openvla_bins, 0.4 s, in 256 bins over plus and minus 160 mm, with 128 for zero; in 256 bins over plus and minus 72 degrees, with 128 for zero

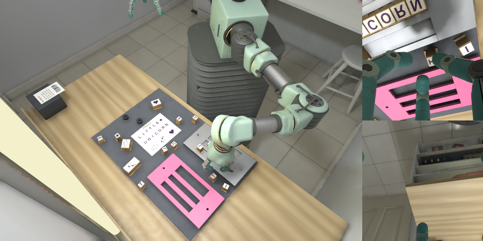R -174 -543 1165, 1 57 82, 13 81 -57, 142, tips 0 -82 147, 71 41 147, -71 41 147. L 128 160 858, 0 56 83, 81 49 -33, 29, tips 0 22 147, 19 -11 146, -20 -11 147. Base. Camera 882, -1 -57 -82

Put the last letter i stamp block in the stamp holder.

128 128 128 128 128 128 255 128 128 128 128 128 128 128 128 128 147 160 120 127 125 122 52 128 128 128 128 128 128 128 128 128 128 128 128
